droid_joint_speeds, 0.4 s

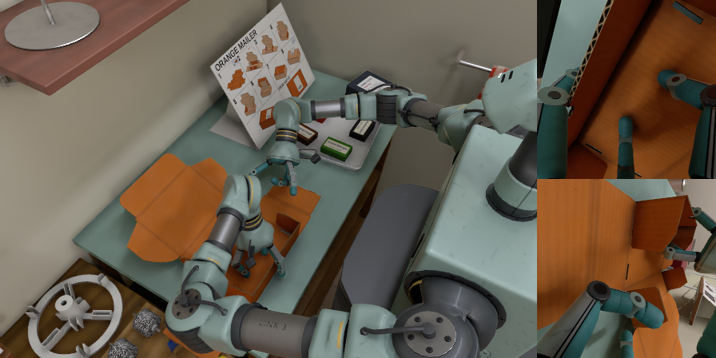R joints 51 41 -63 73 -89 95 92, 466 -153 44, -29 77 -57, 36 64 68, 139, tips 0 28 101, 89 51 133, -89 52 133. L joints 66 16 -85 93 -140 119 97, 402 36 21, -25 7 -97, 50 86 -7, 74, tips 0 46 146, 43 -26 153, -33 -20 143. Torso joints 406. Base. Camera 137 451 933, 33 -55 -76, -86 -51 -1

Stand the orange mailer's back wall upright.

[-0.01, -0.14, -0.05, -0.18, -0.02, -0.01, -0.04, 0.00, 0.000, 0.003, 0.004, 0.007, 0.003, -0.004, -0.008, 0.004, -0.006, 0.00, 0.00, 0.00, 0.00, 0.00, 0.00, 0.00, 0.44, 0.000, 0.000, 0.000, 0.000, 0.000, 0.000, 0.000, 0.000, 0.000, 0.000, 0.000, 0.000, 0.000]
